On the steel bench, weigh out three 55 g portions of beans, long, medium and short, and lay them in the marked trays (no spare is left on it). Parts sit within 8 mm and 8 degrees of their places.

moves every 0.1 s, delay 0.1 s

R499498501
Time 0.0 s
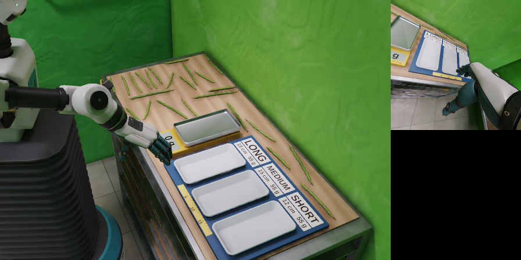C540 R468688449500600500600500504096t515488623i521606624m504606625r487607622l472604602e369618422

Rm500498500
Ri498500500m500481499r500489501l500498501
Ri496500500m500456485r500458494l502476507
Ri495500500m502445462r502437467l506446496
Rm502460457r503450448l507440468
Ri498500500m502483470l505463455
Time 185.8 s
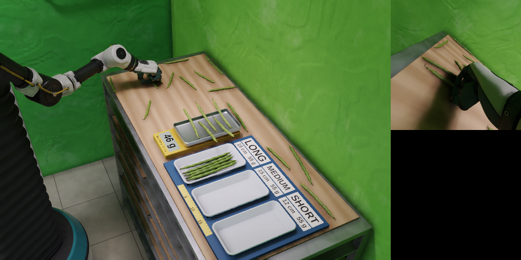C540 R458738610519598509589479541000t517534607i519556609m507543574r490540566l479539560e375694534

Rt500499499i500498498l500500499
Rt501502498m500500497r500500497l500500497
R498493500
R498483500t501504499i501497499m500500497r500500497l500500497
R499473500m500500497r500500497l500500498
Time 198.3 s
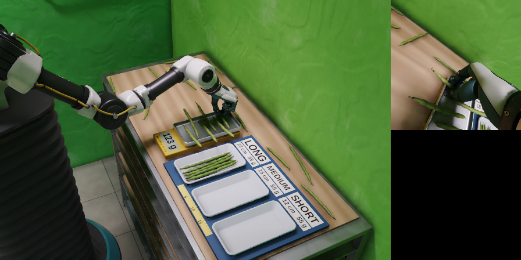C540 R524724542493600500591507541007t515533625i524556626m507555626r490540566l479539560e436684494

R499490498500499500500l500500498
R499475495500497500500r500500497
R500469480499491501500r500501498l501501498
R501477459496480502500
R502489443495472502500
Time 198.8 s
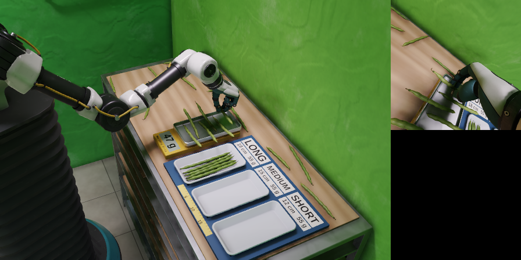C540 R525715533492600496584509554007t515534625i524557625m507556625r490541563l479540557e440683486

R503497437495469501500
R502501437494468501500
R501502438494468501500
R501502439494468500500
R501502439495468499500
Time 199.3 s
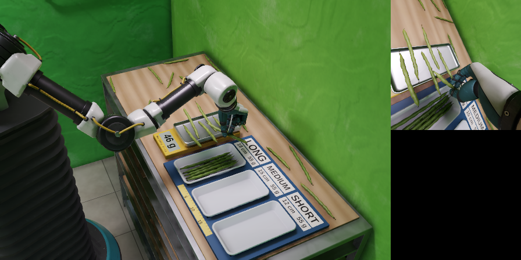C540 R527716502496598482545517587007t515534625i524557625m507556625r490541563l479540557e446678462

R501502438495469498500
R501501438495469497500
R500502438495469497500
R500503439495469497500
R500505445496472497500
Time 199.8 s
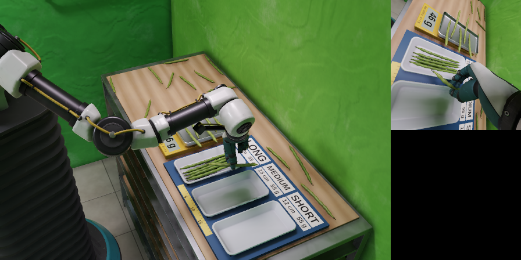C540 R529718468513596476491526596007t515534625i524557625m507556625r490541563l479540557e449666444

R500507454497476496500
R499511466498481497500
R498515481498489498500
R498514494
R498506499499499500500
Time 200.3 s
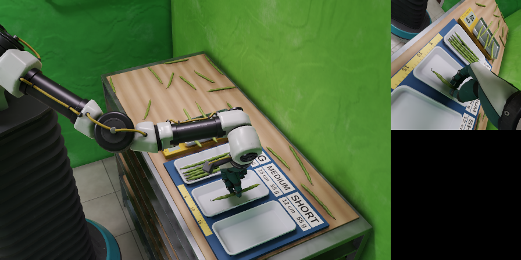C540 R530725449526594479461531587007t515534625i524557625m507556625r490541563l479540557e452662444

hold
hold
hold
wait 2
R496497501
R495497501
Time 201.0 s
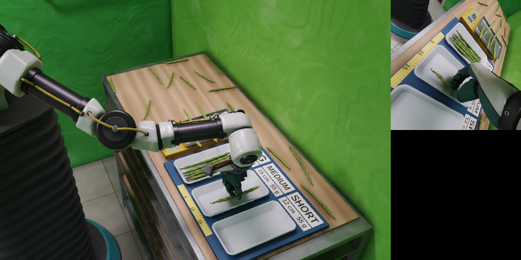C540 R531726449525594478460531587007t515534625i524557625m507556625r490541563l479540557e452662445

hold
hold
hold
R495503500500498500500
R493507499500496501500
